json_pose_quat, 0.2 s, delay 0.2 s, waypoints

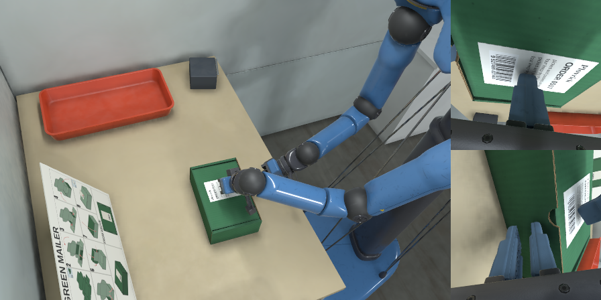R 503 -11 832, 80 16 -57, 56 11 82, 15. L 597 4 880, 20 -50 -84, 96 25 8, 0. Base. Camera 770 683 1996, -14 -58 -80, -99 11 8
{"right": {"position": [0.503, -0.011, 0.832], "rotation": [0.293, 0.561, 0.687, 0.358], "gripper": 0.015}, "left": {"position": [0.597, 0.004, 0.880], "rotation": [0.245, 0.597, 0.751, -0.138], "gripper": 0.000}, "base": [0.000, 0.000, 0.000]}

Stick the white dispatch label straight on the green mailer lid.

{"right": {"position": [0.505, -0.011, 0.831], "rotation": [0.294, 0.560, 0.686, 0.361]}, "left": {"position": [0.561, -0.003, 0.875], "rotation": [0.239, 0.601, 0.749, -0.143]}, "base": [0.000, 0.000, -0.001]}
